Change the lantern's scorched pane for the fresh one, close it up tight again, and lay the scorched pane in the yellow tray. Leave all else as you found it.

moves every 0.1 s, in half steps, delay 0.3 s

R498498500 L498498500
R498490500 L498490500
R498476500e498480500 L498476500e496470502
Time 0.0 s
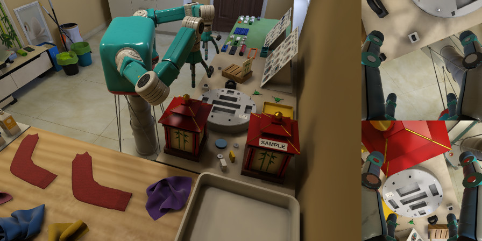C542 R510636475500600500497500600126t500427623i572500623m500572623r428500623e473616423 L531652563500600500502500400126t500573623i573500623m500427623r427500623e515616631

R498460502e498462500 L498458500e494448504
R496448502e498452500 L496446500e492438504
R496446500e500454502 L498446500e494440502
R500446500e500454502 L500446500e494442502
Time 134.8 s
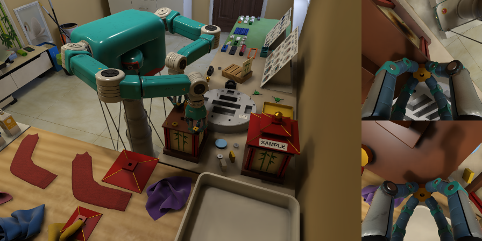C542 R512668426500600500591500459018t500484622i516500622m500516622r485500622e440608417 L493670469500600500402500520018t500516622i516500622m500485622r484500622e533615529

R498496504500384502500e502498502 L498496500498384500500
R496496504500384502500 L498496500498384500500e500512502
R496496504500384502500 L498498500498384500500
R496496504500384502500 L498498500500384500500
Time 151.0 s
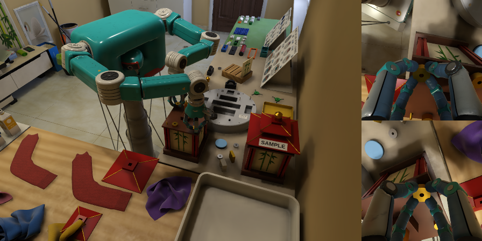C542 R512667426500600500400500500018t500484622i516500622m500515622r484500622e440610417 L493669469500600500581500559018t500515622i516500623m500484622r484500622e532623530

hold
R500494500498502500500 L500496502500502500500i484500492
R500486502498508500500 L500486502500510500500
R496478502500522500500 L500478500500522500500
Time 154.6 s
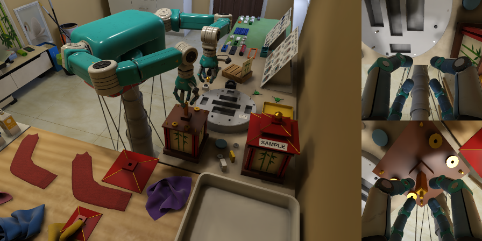C542 R502651447499600499407500535033t500477623i523500623m500523623r477500623e438600416 L530654498500600499543499410039t500526623i526500623m500473623r474500623e552613566

hold
hold
hold
hold
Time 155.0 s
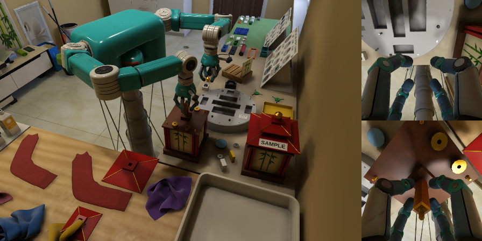C542 R502658448500600500406500535033t500477623i523500623m500523623r477500623e438604415 L531654499500600499541500409039t500526623i526500623m500473623r474500623e553613568

hold
Rt500505500i494500500m500496501r505500500
hold
Rt500505500i494500499m500496500r505500500
Rt500505500i494500500m500494500r505500500
Rt500505500i494500500m500494500r505500500
Rt500505500i495500500r505500500
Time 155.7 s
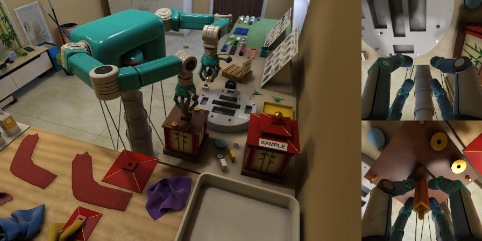C542 R502658448500600500407500536027t500480623i520500624m500521623r480500623e438604415 L531654499500600499541500409039t500526623i526500623m500473623r474500623e552613568

Rt500505500i494500500m500494500r505500500
Rt500499500i494500500m500494500r505500500
Rt500499500i499500500m500494500r506500500
Rt500501499i497500498m500497499r502500499
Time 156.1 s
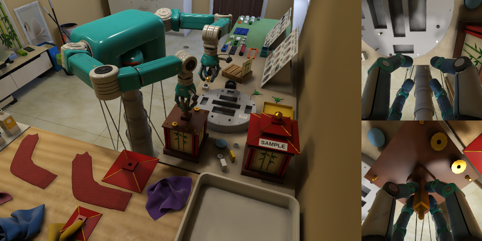C542 R502658447500600500407500536016t500485623i514500624m500515624r485500623e438604415 L531654499500600499541500409039t500526623i526500623m500473623r474500623e552613568

Rt500513494i482500489m500484490r516500490
Rt500520489i471500480m500474481r526500481
Rt500521488i470500479m500473480r527500480
hold
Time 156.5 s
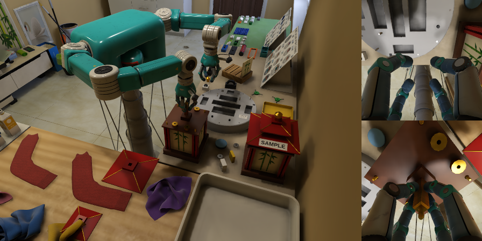C542 R502658447500600500407500536012t500485623i513500625m500511624r488500624e438604415 L531654499500600499541500409039t500526623i526500623m500473623r474500623e552613568

Rt500519488
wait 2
R498490502
R498482502
R500472502
R500470502
